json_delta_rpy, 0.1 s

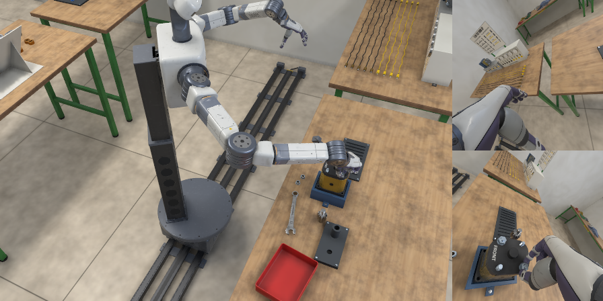R 583 -529 180, 0 0 -100, 89 46 0, 4, tips 16 33 124, 16 60 125, 7 45 63, -10 43 56, -22 42 51. L 590 205 298, 0 0 -100, -100 0 0, 96, tips 15 12 123, 21 -106 124, 4 -106 125, -13 -107 122, -28 -104 102. Base. Camera 9 -1438 1372, 9 68 -73, 99 -17 -3

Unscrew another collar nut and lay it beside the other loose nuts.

{"right": {"rotation": {"roll": -0.1, "pitch": 0.0, "yaw": 9.3}, "grip": 0.00}}
